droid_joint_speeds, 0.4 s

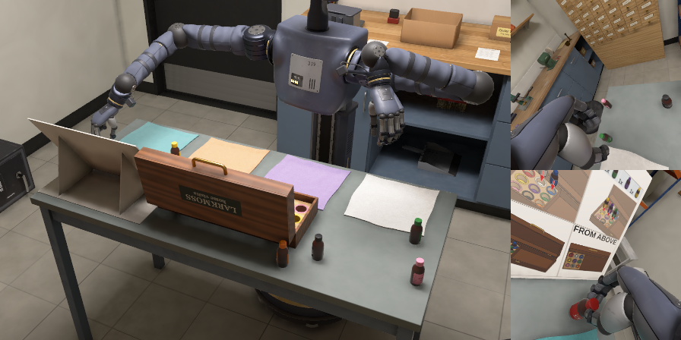R joints 77 81 -92 86 -117 44 -136, 540 -573 882, 0 0 -100, 91 -42 0, 14, tips 15 31 124, 24 60 126, 7 60 125, -10 41 58, -21 40 53. L joints 137 83 -104 138 80 -115 94, 360 378 1122, 0 0 -100, -65 -76 0, 36, tips 15 -22 125, 21 -73 125, 4 -73 125, -13 -73 122, -28 -74 110. Torso joints 675. Base. Camera 1613 859 1885, -67 -49 -56, -58 82 -1

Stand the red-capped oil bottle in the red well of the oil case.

[0.08, 0.05, 0.07, 0.06, 0.05, 0.14, -0.08, 1.00, 0.000, 0.000, 0.000, 0.000, 0.000, 0.000, 0.000, 0.000, 0.000, 0.000, 0.000, 0.000, 0.000, 0.000, 0.000, 0.00, 0.00, 0.00, 0.00, 0.00, 0.00, 0.00, 0.62, 0.000, 0.000, 0.000, 0.000, 0.000, 0.000, 0.000, 0.000, 0.000, 0.000, 0.000, 0.000, 0.000, 0.000, 0.000, 0.000, 0.000, 0.000, 0.000]
